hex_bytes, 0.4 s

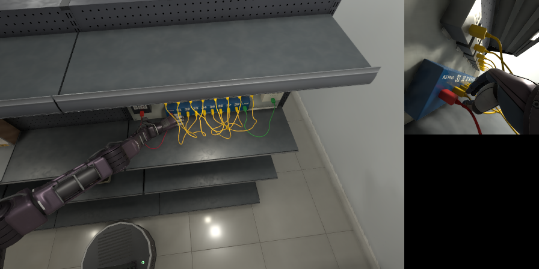R -127 862 592, 51 68 53, 71 -68 18, 17, tips 13 25 105, 18 52 105, 4 56 106, -11 53 102, -24 55 92. Base. Camera 2001, -1 87 50, 100 1 0

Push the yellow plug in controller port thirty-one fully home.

7FA7FF7FB800800800BB57F980D7FC8027DF7FF8037E17F780C81B7FF80B8168047FF8007FD
